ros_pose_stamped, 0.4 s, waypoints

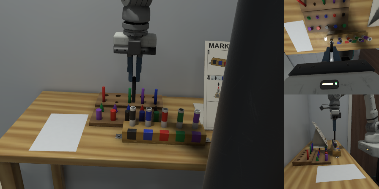R 498 201 197, 0 0 -100, -6 -100 0, 9. Base. Camera -177 219 463, 90 -6 -43, -4 -100 4
pose: {position: {x: 0.4982, y: 0.2008, z: 0.1970}, orientation: {x: 1.000, y: -0.030, z: -0.001, w: 0.001}}
gripper: {position: 0.0093}
base: {forward: 0.0000, left: 0.0000, turn_left: 0.000}

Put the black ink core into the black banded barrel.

pose: {position: {x: 0.4962, y: 0.2005, z: 0.1935}, orientation: {x: 1.000, y: -0.030, z: -0.002, w: 0.001}}
gripper: {position: 0.0000}
base: {forward: -0.0001, left: 0.0000, turn_left: 0.000}
